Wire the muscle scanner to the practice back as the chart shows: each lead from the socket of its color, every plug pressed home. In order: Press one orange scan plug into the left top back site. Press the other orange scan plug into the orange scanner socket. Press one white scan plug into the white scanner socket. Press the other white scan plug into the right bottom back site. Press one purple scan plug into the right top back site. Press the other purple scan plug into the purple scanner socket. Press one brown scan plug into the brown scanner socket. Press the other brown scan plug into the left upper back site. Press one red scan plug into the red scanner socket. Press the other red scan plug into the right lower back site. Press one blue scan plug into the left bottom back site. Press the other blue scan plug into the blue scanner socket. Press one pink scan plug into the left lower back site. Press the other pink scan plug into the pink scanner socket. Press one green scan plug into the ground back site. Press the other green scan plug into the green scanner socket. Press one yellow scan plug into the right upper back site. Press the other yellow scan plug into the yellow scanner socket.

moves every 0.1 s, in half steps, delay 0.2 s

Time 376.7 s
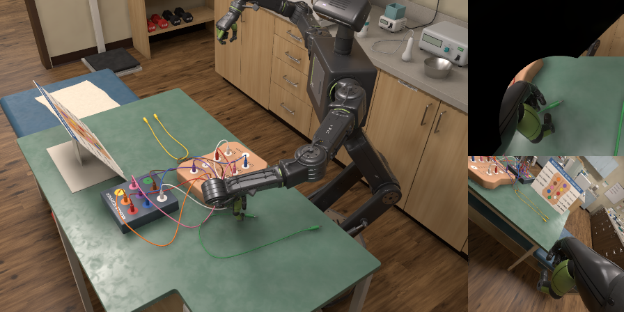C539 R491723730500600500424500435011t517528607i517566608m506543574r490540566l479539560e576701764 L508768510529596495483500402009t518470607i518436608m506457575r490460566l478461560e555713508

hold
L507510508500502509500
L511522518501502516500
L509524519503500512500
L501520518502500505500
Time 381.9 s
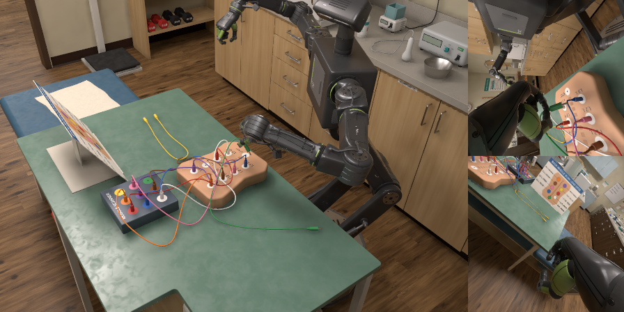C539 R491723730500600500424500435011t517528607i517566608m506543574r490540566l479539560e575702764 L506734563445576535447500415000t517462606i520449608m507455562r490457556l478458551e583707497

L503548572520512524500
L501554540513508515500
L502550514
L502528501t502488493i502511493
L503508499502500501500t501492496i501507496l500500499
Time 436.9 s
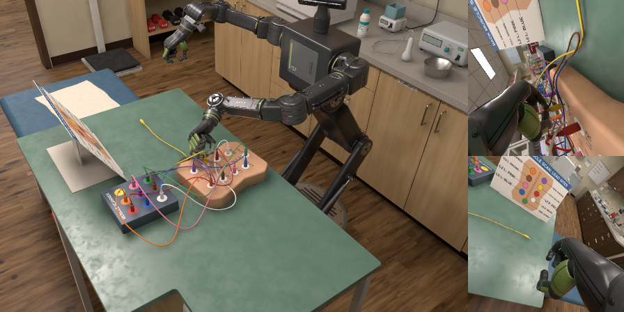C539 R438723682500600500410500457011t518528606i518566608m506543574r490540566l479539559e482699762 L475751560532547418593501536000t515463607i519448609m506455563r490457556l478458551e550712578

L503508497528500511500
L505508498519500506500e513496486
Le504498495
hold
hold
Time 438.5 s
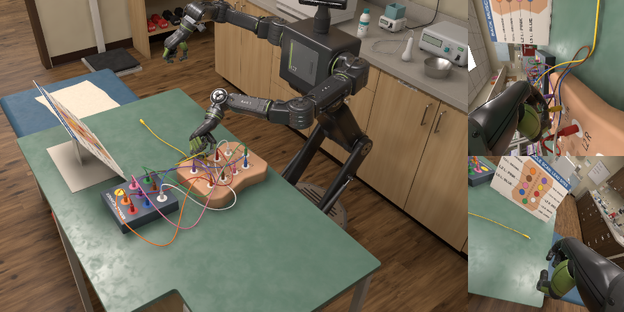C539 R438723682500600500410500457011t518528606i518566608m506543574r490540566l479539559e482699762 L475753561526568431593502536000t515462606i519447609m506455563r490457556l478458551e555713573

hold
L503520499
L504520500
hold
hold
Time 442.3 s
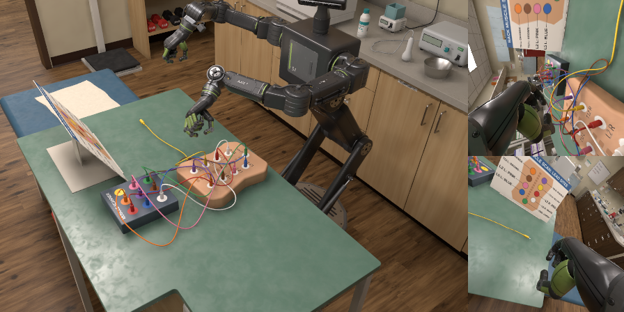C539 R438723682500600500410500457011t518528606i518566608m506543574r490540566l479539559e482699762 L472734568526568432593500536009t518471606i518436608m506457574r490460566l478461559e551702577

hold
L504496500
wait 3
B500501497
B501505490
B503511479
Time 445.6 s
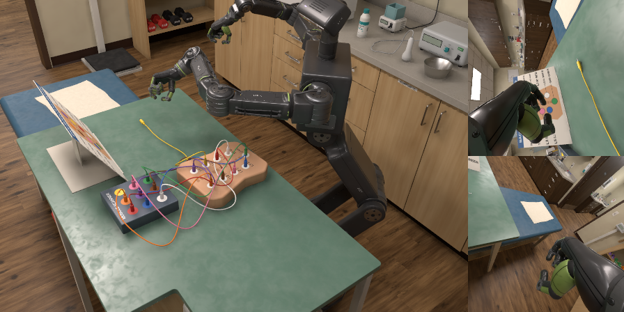C539 R482723729500600500406500534011t518528606i518566608m506543574r490540566l479539559e570699755 L426734624471568433592500460009t518471606i518436608m506457574r490460566l478461559e488702575

L484528515528478491500
L483532512534472489500
L484530510537470491500
L485528509538470493500
L487526509539470496500
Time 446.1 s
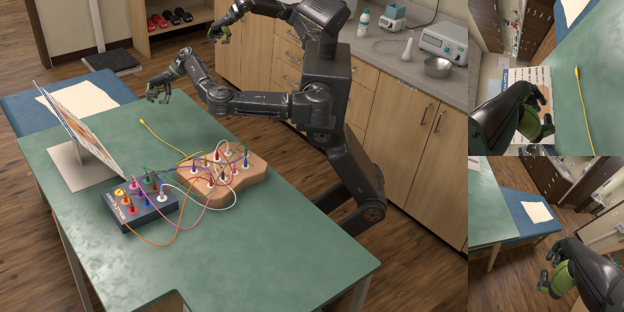C539 R482723729500600500406500534011t518528606i518566608m506543574r490540566l479539559e570699755 L423740628486582444597500475009t518471606i518436608m506457574r490460566l478461559e488706580

L487526509541470497500
L487524509540470499500
L487526509539470502500
L489524510540470505500
L488524508541468507500e500522487
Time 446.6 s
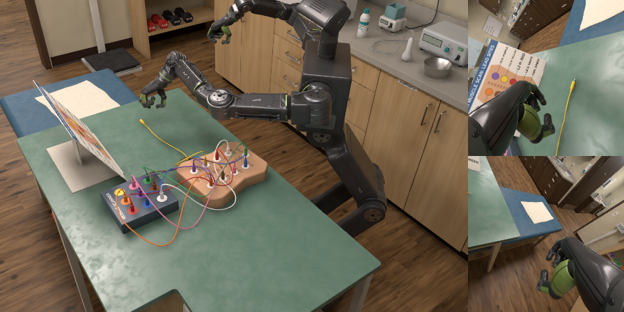C539 R482723729500600500406500534011t518528606i518566608m506543574r490540566l479539559e570699755 L419749632502597477600499504009t518471606i518436608m506457574r490460566l478461559e489712583

L487524509540470509500
L486524511539470511500
L485526513538470513500
L484526517535470514500
L482526516533472515500
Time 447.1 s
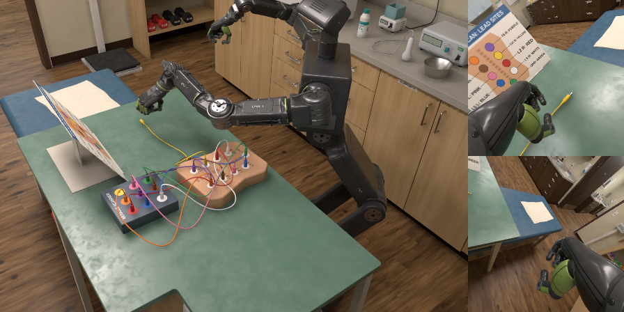C539 R482723729500600500406500534011t518528606i518566608m506543574r490540566l479539559e570699755 L414757637495599515594500533009t518471606i518436608m506457574r490460566l478461559e490719579

L484530515526476514500
L491532509517484512500
L496532505510492507500
L500520500
hold
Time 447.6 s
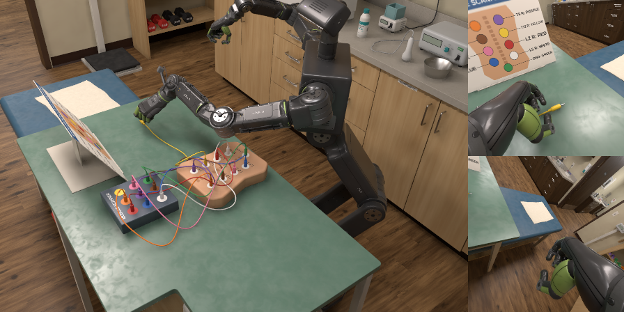C539 R482723729500600500406500534011t518528606i518566608m506543574r490540566l479539559e570699755 L409765643477590537584500554009t518471606i518436608m506457574r490460566l478461559e492728580

hold
hold
Re502490501 L497506497499496502500e505492513
L493516497499494502500
L491520496
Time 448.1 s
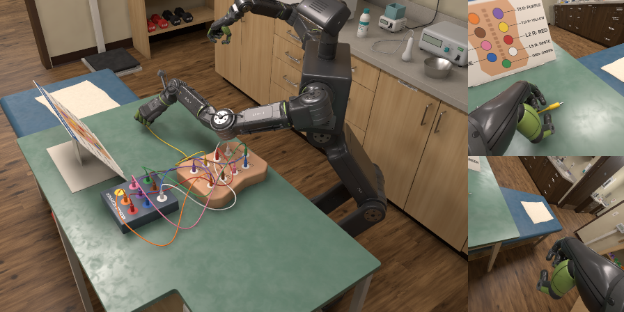C539 R482723729500600500406500534011t518528606i518566608m506543574r490540566l479539559e570699755 L408768643475589538584500555009t518471606i518436608m506457574r490460566l478461559e493730580

L491524491
L493516490
L499514493
L500512496
L502508496
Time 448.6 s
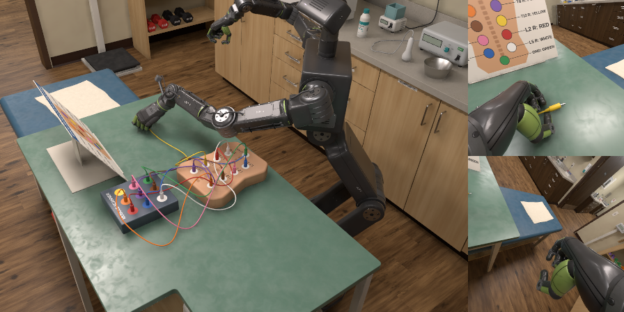C539 R482723729500600500406500534011t518528606i518566608m506543574r490540566l479539559e570698755 L405774642474589537582500557009t518471606i518436608m506457574r490460566l478461559e494730583

L503502499
hold
Li499499500
hold
L503502497t500495500i500505500
Li501504500
Li501505500
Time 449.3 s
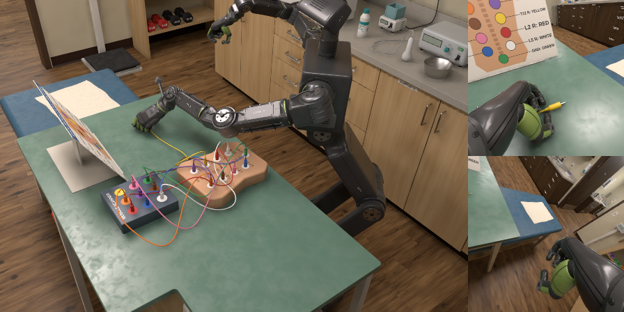C539 R482723729500600500406500534011t518528606i518566608m506543574r490540566l479539559e570698755 L405775642474589537582500557009t518471606i518435607m506457574r490460566l478461559e494731584

Li501504500
Li500504501
Lt499499501i500504501
Lt499498501i500504501
Lt499497500i500505500
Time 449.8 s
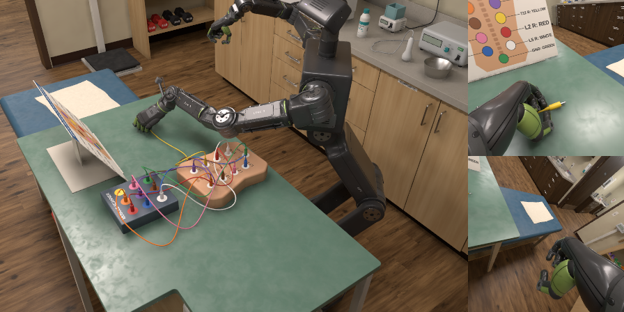C539 R482723729500600500406500534011t518528606i518566608m506543574r490540566l479539559e570698755 L405775642474589537582500557001t518466606i519443608m506457574r490460566l478461559e494731584

Lt500496500i501505500
Lt500501500i500501500
Lt500496497i501505497m500500499r500499499l501500499
Lt501490495i502510494m500500497r500500497l501500497
Lt501486493i502513492
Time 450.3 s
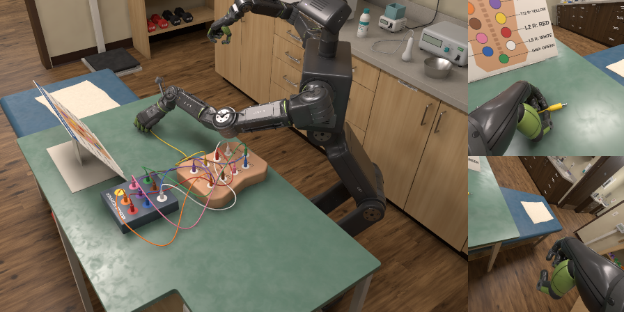C539 R482723729500600500406500534011t518528606i518566608m506543574r490540566l479539559e570698755 L405775642474589537582500557000t518464606i519447608m507457574r490460566l478461559e494731584

L503494497m500500497r500500497
L502486496i503512492m500500497r500500497l500500498
L501474498t502488494i502511494m500500497l500500498
L503464499t501492496i501507496m500500497r500500497l500499498
L503460497t501493497i501506497m500500497r499500497l500499498
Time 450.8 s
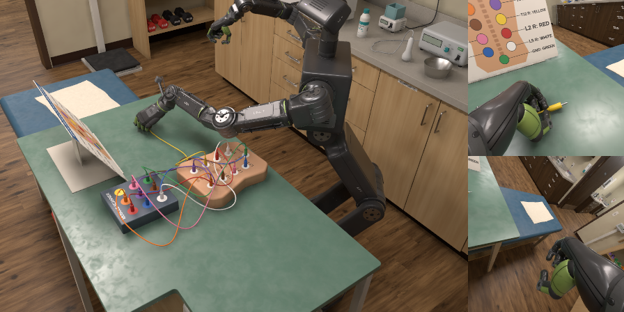C539 R482723729500600500406500534011t518528606i518566608m506543574r490540566l479539559e570698755 L405774642474589537582500557000t517463606i519449607m507457569r491460561l479460555e494730584

L502462496m500500497l500499498
L501474498m500500497r500499498l500499498
Ll500499498
hold
L502498496m500499499r500499499
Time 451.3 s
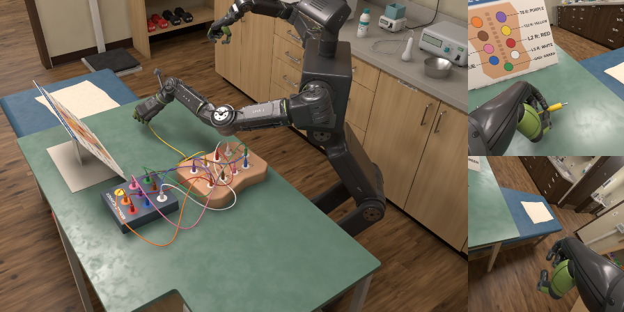C539 R482723729500600500406500534011t518528606i518566608m506543574r490540566l479539559e570698755 L405766642474589537582500557000t517463607i519448608m507457565r490460558l478459552e493727582

L502494496
L502470495498502499500
L501442489496508498500m500499499r499499499
L499416478490520493500e484452482
L499402464481532489500e482436476
L497412444476540489500t501492496i501507496r500499500e484442467
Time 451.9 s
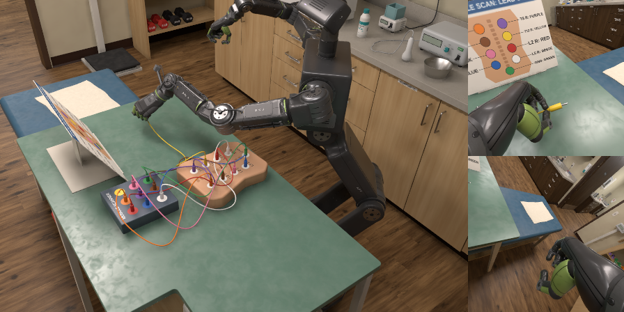C539 R482723729500600500406500534011t518528606i518566608m506543574r490540566l479539559e570698755 L405760641476590537584500555000t517463607i519448608m507455563r490458556l478458551e492725581

L499434425474542490500i501506496e489456456
L497454415473544492500
L495470414472544494500
L496482417470544497500
R503498499 L499484420471544500500
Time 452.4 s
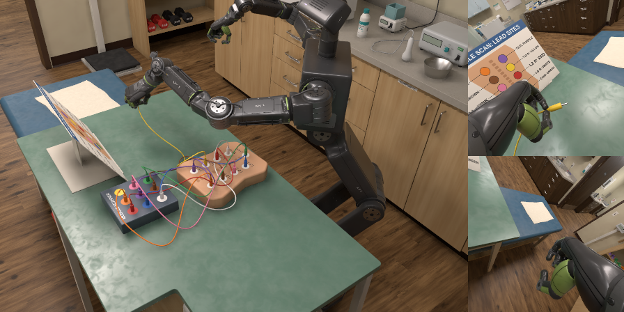C539 R482723729500600500406500534011t518528606i518566608m506543574r490540566l479539559e570698755 L405740624495598520598500521000t517463607i519448608m507455563r490457556l478458551e488711570

L498488422472544503500
L498492422472544505500
L500494423471544506500
L499494425472544509500
L499496425473544512500
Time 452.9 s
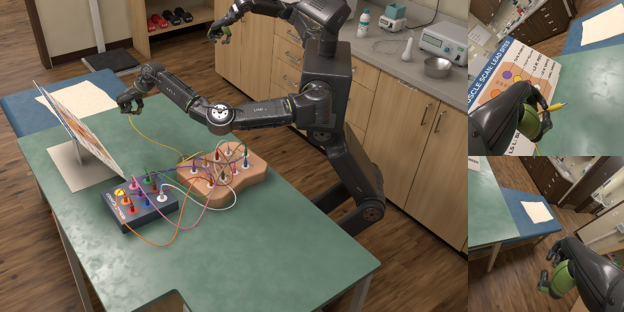C539 R482723729500600500406500534011t518528606i518566608m506543574r490540566l479539559e571698755 L404737602498600493598501479000t517463607i519448608m507455563r490457556l478458551e489709556

L499498425475544513500e517502444
L499498425477544516500e522502437
L499496425478544519500i501507496
L500498423478544519500i501506496
L500498423480544520500i501507496
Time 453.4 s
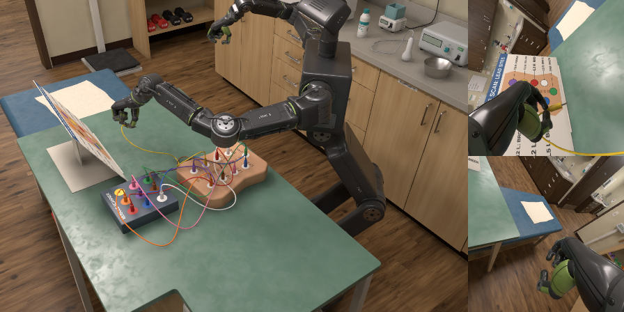C539 R482723729500600500406500534011t518528606i518566608m506543574r490540566l479539559e571698755 L402736581479594473581501441000t517463607i519448608m507455563r490457556l478458551e493709540

L501500421483544523500t502491495i502508495
L500500419486544526500t501492496i501507496
L500502414488544527500t502491495i502508495
L500502408488544525500t502489494i502509494
L499506401490544526500t502488493i502510493
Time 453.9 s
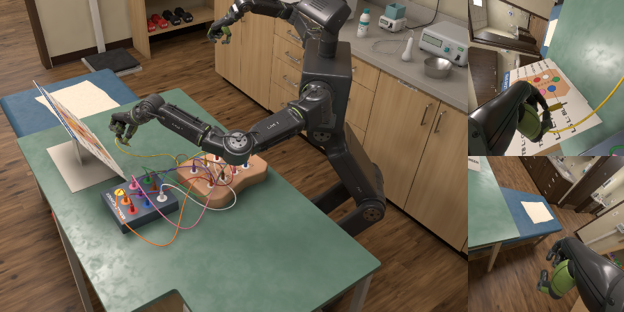C539 R482723729500600500406500534011t518528606i518566608m506543574r490540566l479539559e571698755 L401736559448581472549501413000t517463607i519448608m507455563r490457556l478458551e503713524

L498512398492542527500t502487493i503511493
L499528410495536526500t502488493i502510493
L499544429497530521500t501492496i501507496r500499499l500500499
L500550461497518512500t501493497i501506497
L502542490498508505500
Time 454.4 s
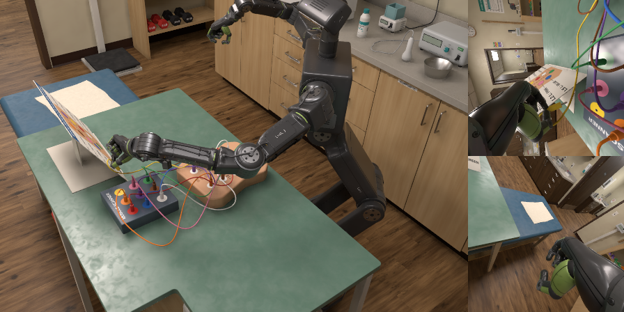C539 R482723729500600500406500534011t518528606i518566608m506543574r490540566l479539559e570698755 L399739534423563492512501401000t517463607i519449608m507455562r490457556l478458551e510719516

L504524502
hold
hold
L503498499
hold
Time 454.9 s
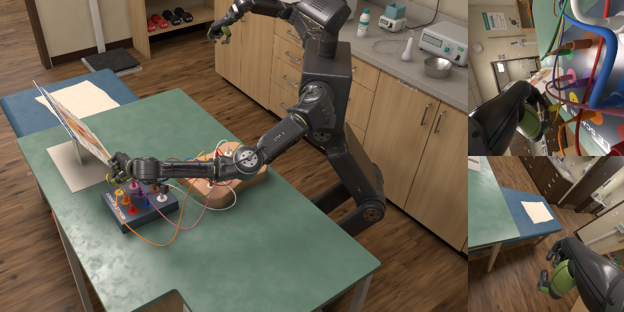C539 R482723729500600500406500534011t518528606i518566608m506543574r490540566l479539559e570698755 L399748529419558498502501400000t517463607i519448608m507455562r490457555l478458550e509723519

hold
hold
hold
L503496503
L502494505
L503496503
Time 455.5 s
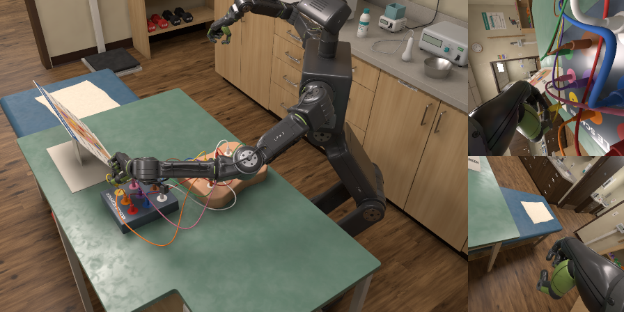C539 R482723729500600500406500534011t518528606i518566608m506543574r490540566l479539559e570698755 L399748529419558498503500400000t517463607i519448608m507455562r490456555l478458550e509723519

hold
hold
hold
L502508501
L501518503
L500516504
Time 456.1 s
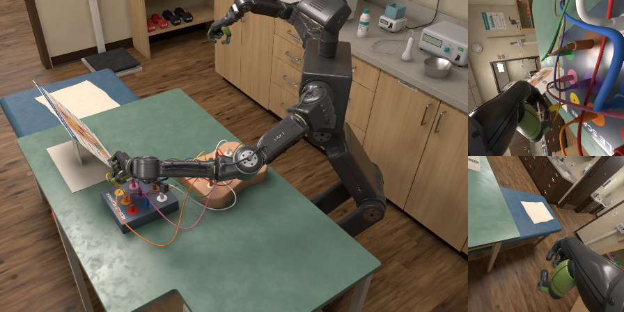C539 R482723729500600500406500534011t518528606i518566608m506543574r490540566l479539559e570698755 L399748530419558498503500400000t517463607i519448608m507455562r490456555l478458550e509723519

L501508503
L502506501
L502504501
L502504501
L504504500
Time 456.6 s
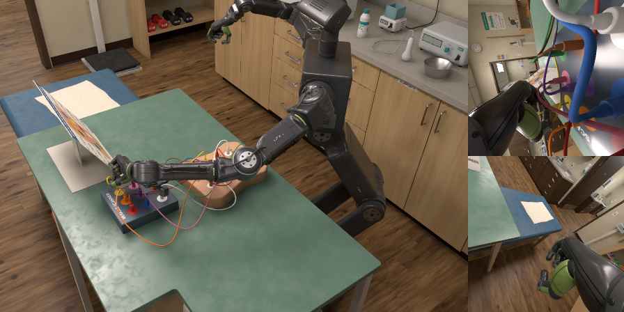C539 R482723729500600500406500534011t518528606i518566608m506543574r490540566l479539559e570698755 L398752530419558498502500400000t517463607i519448608m507455562r490456555l478458550e509724520

L510502498
L514500498e511500485
L515500496t502492496i502507496e514498484
L515502496t502490495i502509495
L515502496t502489494i501510493
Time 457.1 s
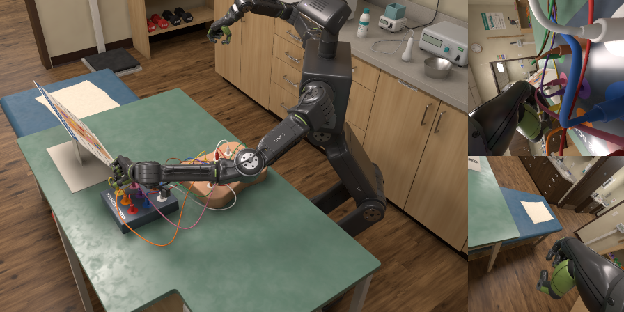C539 R482723729500600500406500534011t518528606i518566608m506543574r490540566l479539559e570698755 L400752530419558498503500400000t516463607i519448608m507455562r490456555l478458550e510725518

L515502496t502488493i500512491
L510502498500502487500t503487492i503513490
L505502498501502474500t502485491i502515489
L502502501500502480500t502487493i502513491
Lt502489494i502512492
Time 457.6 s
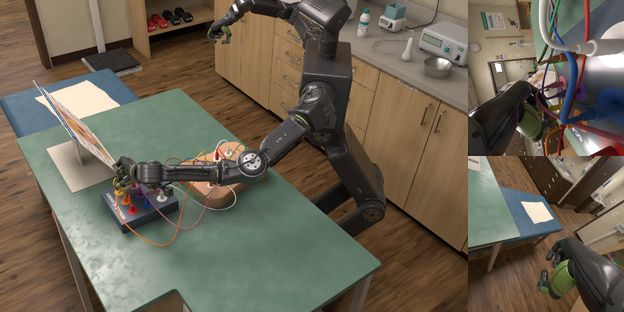C539 R482723729500600500406500534011t518528606i518566608m506543574r490540566l479539559e570698755 L402753529423563499502500400000t516463606i519447609m507455562r490456555l478458550e512724516

Lt503488493i503513491
Lt503486492i503514490
Lt503483489i503517487l501500501
L504502500t504480487i505519485
L504508500i505520484
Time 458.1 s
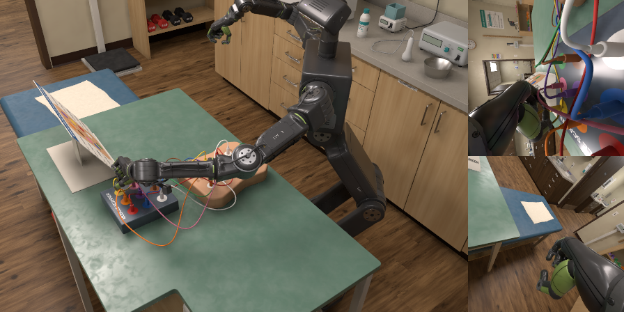C539 R482723729500600500406500534011t518528606i518566608m506543574r490540566l479539559e570698755 L403754529426568499501500400000t516463607i519447609m507455562r490456555l478458550e508722519

L504512500t504479486
L503516499
L503520499
L503522499
L503522497
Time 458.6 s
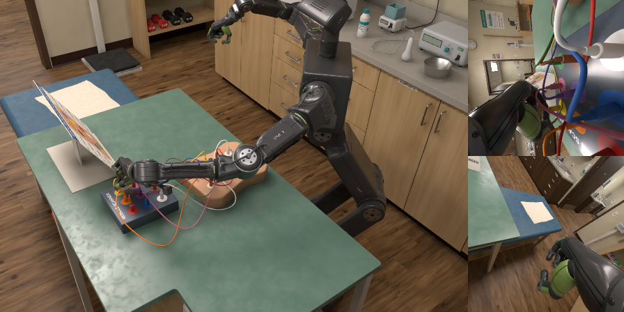C539 R483723729500600500406500534011t518528606i518566608m506543574r490540566l479539559e570698755 L403754529426567499502501400000t515463607i519447609m507455562r490456556l478458551e508722519

L503522497
hold
hold
L503512497
L503504497
L501502498
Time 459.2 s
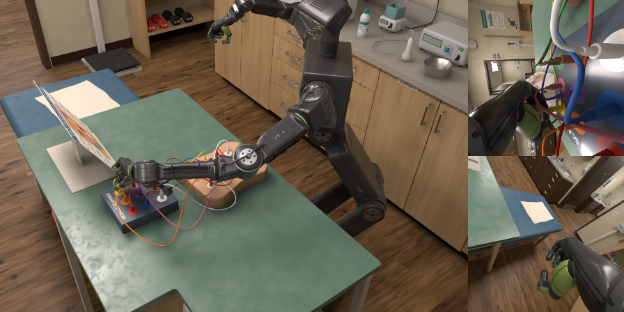C539 R483723729500600500406500534011t518528606i518566608m506543574r490540566l479539559e570698755 L403754530426567499502501400000t515463607i519447609m507455562r490456556l478458551e508723520

hold
hold
hold
L503502497
L504502495
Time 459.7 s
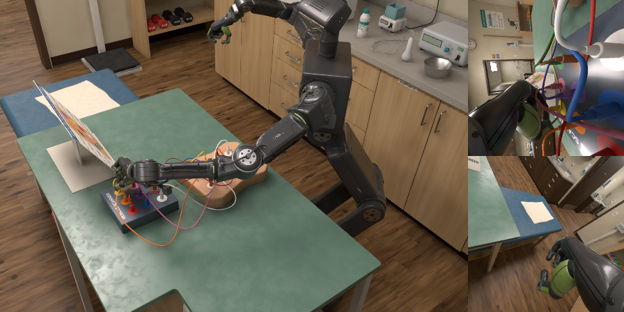C539 R482723729500600500406500534011t518528606i518566608m506543574r490540566l479539559e570698755 L403754529426568499501501400000t515463607i519447609m507455562r490456556l478458551e508722519

L503502493
L503502493
hold
hold
L502506495
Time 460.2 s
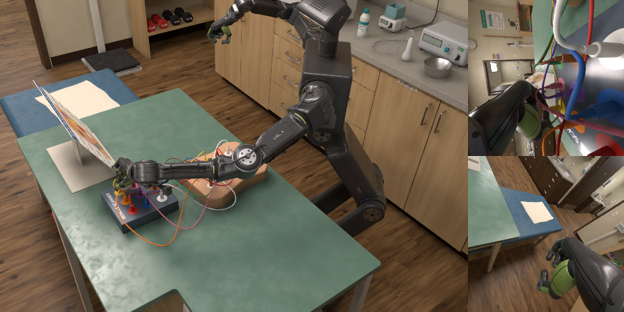C539 R482723729500600500406500534011t518528606i518566608m506543574r490540566l479539559e570698755 L403754529426568500501501400000t516463607i519447609m507455562r490456556l478458551e508722520

L502512495
L504518495
L505522494
L502518495
hold
hold
